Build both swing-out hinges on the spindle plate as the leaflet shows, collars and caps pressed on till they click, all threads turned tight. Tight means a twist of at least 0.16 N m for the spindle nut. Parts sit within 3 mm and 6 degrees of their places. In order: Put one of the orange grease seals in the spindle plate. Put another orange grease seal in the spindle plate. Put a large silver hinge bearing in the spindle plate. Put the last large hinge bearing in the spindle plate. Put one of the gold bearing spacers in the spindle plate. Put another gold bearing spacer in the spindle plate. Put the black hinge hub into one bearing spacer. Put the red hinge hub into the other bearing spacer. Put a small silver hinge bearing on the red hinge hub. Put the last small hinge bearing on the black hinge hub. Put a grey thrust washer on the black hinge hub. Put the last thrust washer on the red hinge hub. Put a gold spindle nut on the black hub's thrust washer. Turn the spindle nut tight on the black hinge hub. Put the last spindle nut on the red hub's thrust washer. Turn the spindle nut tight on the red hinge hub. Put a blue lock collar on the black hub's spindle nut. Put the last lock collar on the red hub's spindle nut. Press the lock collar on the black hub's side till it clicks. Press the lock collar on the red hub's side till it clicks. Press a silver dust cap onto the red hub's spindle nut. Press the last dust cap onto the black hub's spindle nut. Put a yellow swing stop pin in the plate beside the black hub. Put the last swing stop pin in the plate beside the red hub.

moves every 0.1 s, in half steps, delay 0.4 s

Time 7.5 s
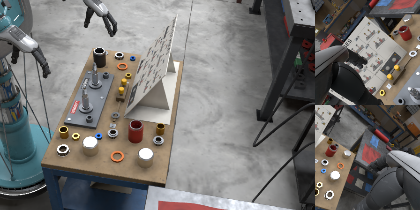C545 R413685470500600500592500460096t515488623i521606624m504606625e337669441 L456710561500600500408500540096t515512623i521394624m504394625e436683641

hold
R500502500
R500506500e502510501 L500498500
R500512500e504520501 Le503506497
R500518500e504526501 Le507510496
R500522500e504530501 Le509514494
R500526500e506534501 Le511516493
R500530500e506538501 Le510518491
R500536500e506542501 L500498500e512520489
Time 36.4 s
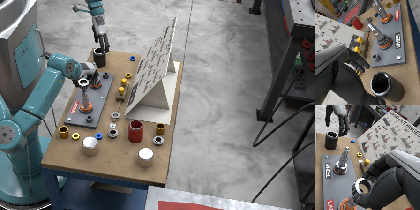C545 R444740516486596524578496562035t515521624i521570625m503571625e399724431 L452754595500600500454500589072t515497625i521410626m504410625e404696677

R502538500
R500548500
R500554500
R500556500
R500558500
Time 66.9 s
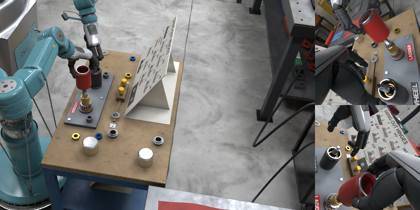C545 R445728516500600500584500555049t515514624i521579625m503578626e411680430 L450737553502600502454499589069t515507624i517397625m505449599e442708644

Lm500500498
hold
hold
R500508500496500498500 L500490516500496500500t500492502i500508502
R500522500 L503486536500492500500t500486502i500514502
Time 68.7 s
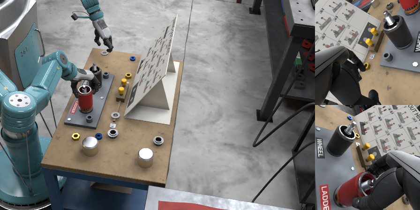C545 R445756516500600498584501555049t515514624i521579625m503578626e412697432 L456759596501600500427500569027t516482608i516424609m506456573e403697677

L505528546500490500500
L502514524
R498496500 L500504508500498500500
hold
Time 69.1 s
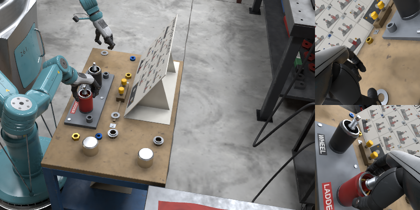C545 R445758516501600498584501555049t515514624i521579625m503578626e412698432 L456770615501600500418501557028t516483607i516423607m506456574e395690680

hold
hold
R500500500t502528493i499481496m501489497
R500500500500502500500t501510499i500493499m500496499
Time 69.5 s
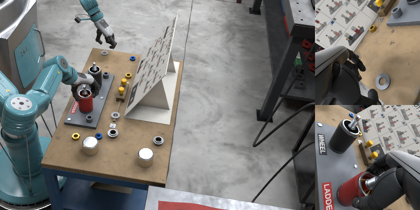C545 R445758516501600498584501555049t515514624i521579625m503578626e412698432 L457773619501600499416501554029t516483607i516423607m506456574e394689680

R500500500t500499500i500501500m500501500
Ri500502500m500502500
Rt500499500i500502500m500502500
R500496500t500499500i500502500m500502500
R500476500500498500500t500495500i500505500m500505500
R498452500t500490499i500510500m500510500
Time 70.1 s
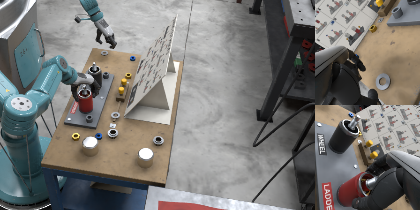C545 R445758516501600498584500554053t515512624i522580625m503580626e412699432 L457773619501600499416501554029t516483607i516423607m506456574e394689680

R500428500t500492500m501508500e502448496
R500414500t500496500i500503500
R500424500t501500500
R498446500t500502500 L500500500
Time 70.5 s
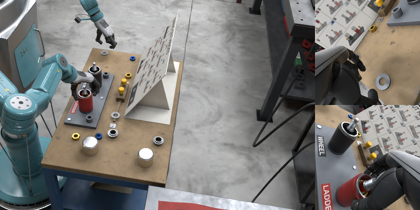C545 R445753516501600498584500555064t515507624i522586625m503585626e412696431 L457773619501600499416501554029t516483607i516423607m506456574e394689680

R500472500
hold
hold
R500500500
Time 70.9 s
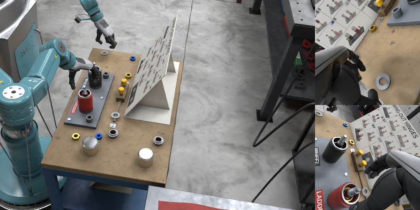C545 R445738516501600498584500555071t515503624i522589625m504590626e412686431 L457773619501600499416501554029t516483607i516423607m506456574e394689680

hold
Ri499501500m500499499
Rt500496500i498505500m500487497
Rt500490500i496511500m500465480
Rt500486499i495514498m501459462
Rt501488499i496510498m502470458
hold
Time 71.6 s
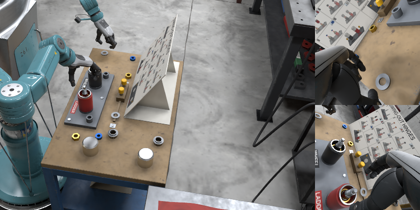C545 R445737516501600498584500555070t515504624i521591626m504586625e412685431 L457773619501600499416501554029t516483607i516423607m506456574e394689680

Rt500497499
Rm500499494
Rm500500495
hold
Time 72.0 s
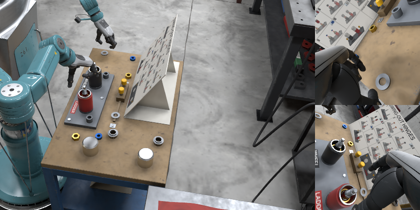C545 R445737516501600498584500555071t515489623i516605624m506544581e412685431 L457773619501600499416501554029t516483607i516423607m506456574e394689680

hold
hold
R508490490500502500500t500511502i500489502
R518486478500506500500t500516501i499483499
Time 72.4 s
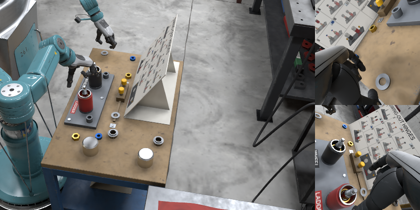C545 R445737516501600498584500555072t515488623i516605624m506544574e412685431 L457773619501600499416501554029t516483607i516423607m506456574e394689680

R533510463502510500500t500516498i499484496
R545542451502512500500t500512492i500488489
R551560441500514500500t500512484i501489484
R553562441500516498500t501510486i502490488e476528482
R553560441502516498500t500508490i500497493e478524486
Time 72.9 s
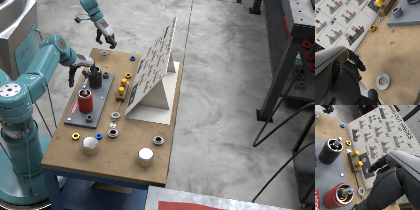C545 R447736513501600498585500552053t515500624i515591624m506544574e409685429 L457773619501600499416501554029t516483607i516423607m506456574e394689680

R551560441502516498500i500497499
R551562439500516498500t500503498
R551562441500514498500t500503499i500498499
R549558445502514498500t501505499i501496499m500500498
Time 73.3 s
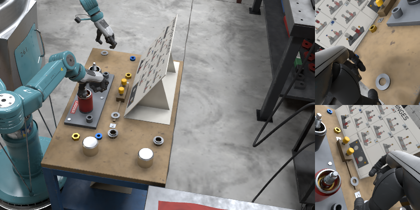C545 R458748501501600499590500543030t516515609i516577608m506544574e404691425 L457773619501600499416501554029t516483607i516423607m506456574e394689680

R545552451502514500500t500501500i500499500m500500501
R535540461500510500500i500501500m500500501
R524526474500508498500t500498500
R512514488i500501500
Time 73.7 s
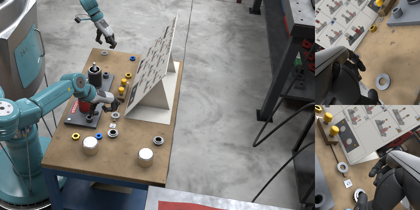C545 R469761489501600500594499533025t516519606i516574607m506544574e402697424 L457773619501600499416501554029t516483607i516423607m506456574e394689680

R504504496
hold
hold
R498512508
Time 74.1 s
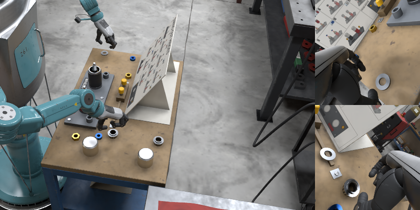C545 R475768482501600500596499526025t516520606i516575607m506544574e402700424 L457773619501600499416501554029t516483607i516423607m506456574e394689680

R496526514
R494536516
R496534512e510514510
R498528506
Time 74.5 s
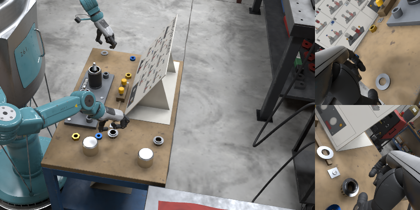C545 R475769482502600500597498526025t516519606i516575607m506544574e402701424 L457773619501600499416501554029t516483607i516423607m506456574e394689680

R500518502
hold
R500504500
hold
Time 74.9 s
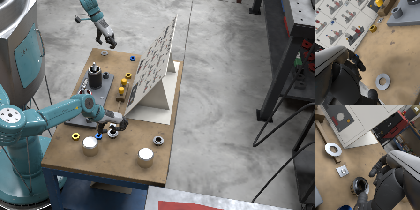C545 R475776484502600500596498526025t516519606i516575607m506544574e404704426 L457773619501600499416501554029t516483607i516423607m506456574e394689680

R500500500
hold
Rt500504500i500495500
hold
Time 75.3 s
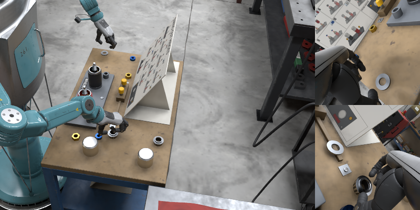C545 R475777485502600500597498526025t516519606i516575607m506544574e404705426 L457773619501600499416501554029t516483607i516423607m506456574e394689680

Ri501495500
Rt501502500i501495500
Ri501495500
Rt500503500i500495500
Rt500503500i499500500
Rt501504500i500501500
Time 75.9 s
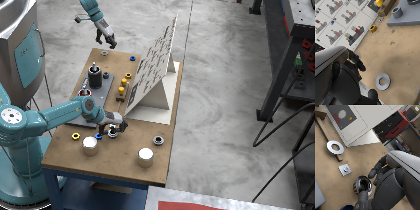C545 R475777485502600500597498526019t516523606i517569607m506544574e404705426 L457773619501600499416501554029t516483607i516423607m506456574e394689680

Rt501500500i500499500
Rt500502499i501494498m500500498
Rt500505498i501491497m500500497
Rt500508497i501491496m500500497
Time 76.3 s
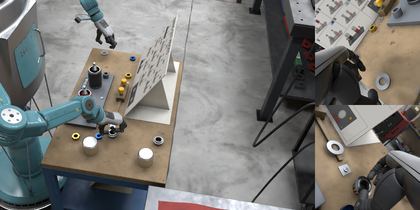C545 R475777484502600500597498526014t517526606i517566608m506544574e404705426 L457773619501600499416501554029t516483607i516423607m506456574e394689680

Rt501509497i502490496m500500497
Rt500509497m500500497
Rm500500497
Rm500500497
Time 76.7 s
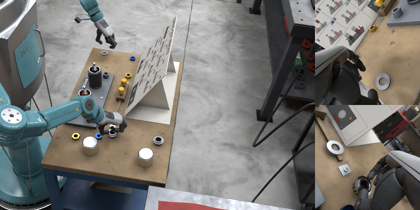C545 R475777484502600500597498526013t517526607i517566608m506544572e404705426 L457773619501600499416501554029t516483607i516423607m506456574e394689680

hold
R500498500m500500497
R500478500
R500450500m500500497
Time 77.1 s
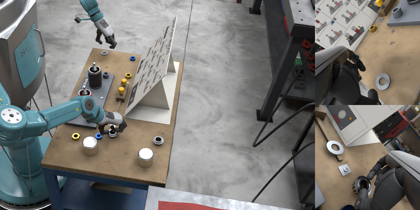C545 R475777484502600500597498526013t518526607i518565608m506544568e404704426 L457773619501600499416501554029t516483607i516423607m506456574e394689680

R498418504500494500500
R490400512500490500500
R478396524500486500500t500509496m500501499e492444488
R463404539500482500500
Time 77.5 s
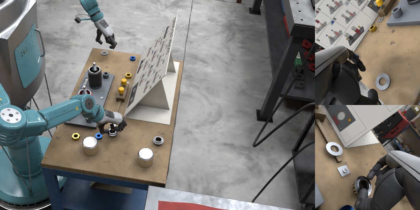C545 R475772484502600500597498526013t517526607i518565608m506544565e404702425 L457773619501600499416501554029t516483607i516423607m506456574e394689680

R449420555500482502500
R437434567500480502500
R431446573500476502500
R429454575500474500500
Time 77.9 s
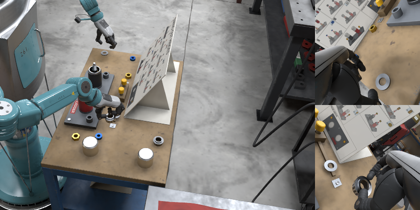C545 R470752489502600500594498535014t517526607i518565608m506544563e402692423 L457773619501600499416501554029t516483607i516423607m506456574e394689680

R429458577500472500500e524474518
R431468573500474502500e528476520
R449496553500480502500e524492518
R469524532500486502500
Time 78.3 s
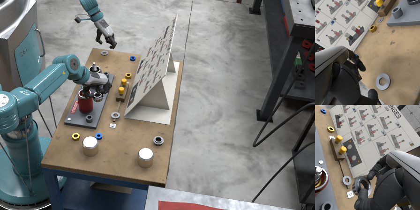C545 R456740504502600501587498550014t517526607i518565608m506545563e404687424 L457773619501600499416501554029t516483607i516423607m506456574e394689680

R488524512
R496510504502498500500
hold
hold
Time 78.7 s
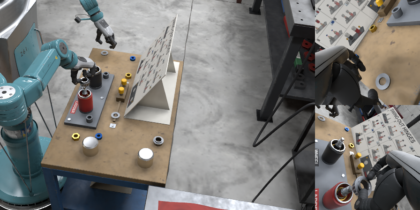C545 R445738515501600500578499562014t517526607i518565608m506545563e409685428 L457773619501600499416501554029t516483607i516423607m506456574e394689680

hold
R504510498
R504524498
R502536500
R502542500
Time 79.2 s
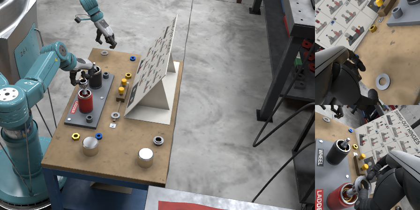C545 R445740516501600501578498563014t517526607i518565608m506545563e409686428 L457773619501600499416501554029t516483607i516423607m506456574e394689680

R500548500
R500548500
R500536500
R500524500
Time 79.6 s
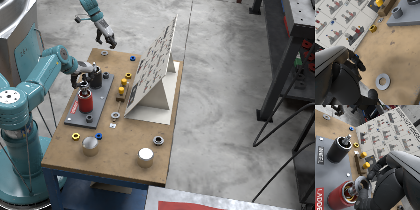C545 R445745516501600501578498563014t517526607i518565608m506545563e409691428 L457773619501600499416501554029t516483607i516423607m506456574e394689680

hold
R500504500
R500500500
hold
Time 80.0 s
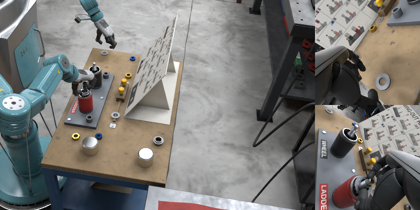C545 R445754516501600501578498563014t518526607i518565608m506545563e409696429 L457773619501600499416501554029t516483607i516423607m506456574e394689680

hold
Rt500505498i500495498
Rt500501500i500499500
R500500500500502500500t500499500i500501500
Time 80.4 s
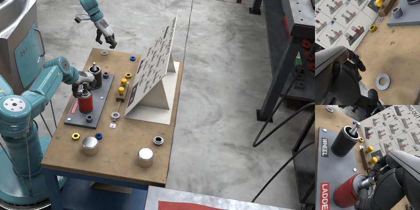C545 R445755516501600501578498563014t517526607i518565608m506545563e409696429 L457773619501600499416501554029t516483607i516423607m506456574e394689680

Rt500498500i500502500
Rt500497500i500503499
R502498500t499493501i499507500m500499504
R510482494t499494500i499508499m500500506e500480498
R522472486500504500500t499496499m500500506
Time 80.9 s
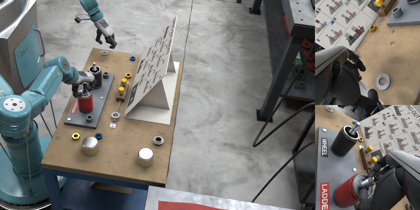C545 R445755516501600501578498562015t517525607i518566608m506545563e409697429 L457773619501600499416501554029t516483607i516423607m506456574e394689680

R550486471500512500500m500500506
R577508459500518500500t500500499m500499505
R591520449500522500500
R593524447500522500500i500499500m500500502e508504508
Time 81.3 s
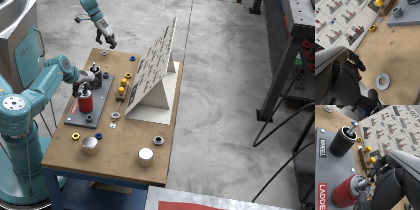C545 R448752514501600501579498562025t517519607i517574608m506544569e409694428 L457773619501600499416501554029t516483607i516423607m506456574e394689680

R593524447500522500500e512502510
R593522447500524498500e516506514
R593522447500524498500e518510516
R593524447500522498500e524512522
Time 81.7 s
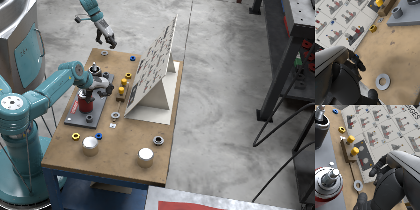C545 R465755505501600501587499550025t517519607i517575607m506543573e409694428 L457773619501600499416501554029t516483607i516423607m506456574e394689680

R593524447498522498500e528512528
R593524449498524498500e529512532
R593522449500524498500
R593524449500522498500
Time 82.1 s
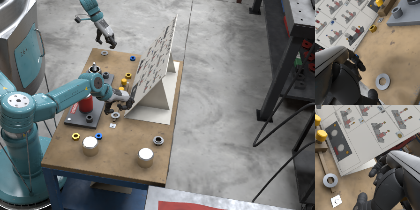C545 R485760493501600501594499535025t517519606i517574607m506544574e413696432 L457773619501600499416501554029t516483607i516423607m506456574e394689680

R591522449500522498500
R583520453500522498500
R565516465500516500500
R544512477498510500500
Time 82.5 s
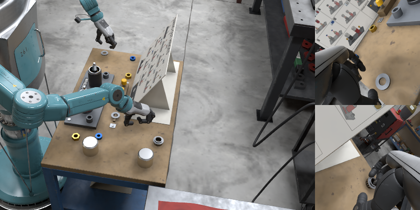C545 R504765483501600501598499518025t517519606i517574607m506544574e420699440 L457773619501600499416501554029t516483607i516423607m506456574e394689680

R524506488498506498500
hold
hold
hold
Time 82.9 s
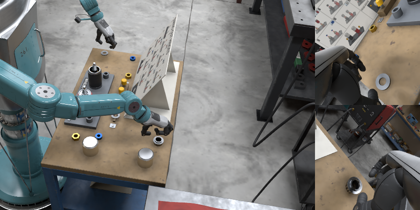C545 R518768475501600500600499507025t517519606i517574607m506544574e426703451 L457773619501600499416501554029t516483607i516423607m506456574e394689680

R500514508
R500528514
R498536516
R498536514
